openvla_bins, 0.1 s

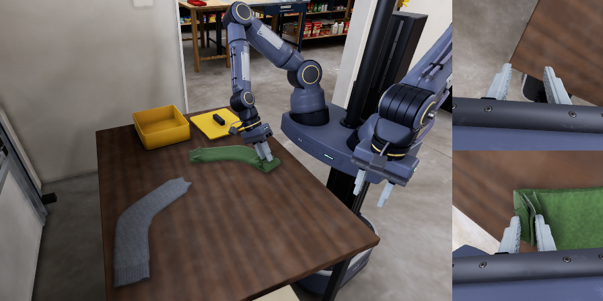R 147 28 1006, 40 91 13, -57 14 81, 20. L 328 101 634, 0 82 57, -71 -40 58, 44. Base. Camera 631, -1 -82 -57

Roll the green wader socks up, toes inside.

125 125 129 128 128 128 46 128 128 128 128 128 128 101 128 128 128
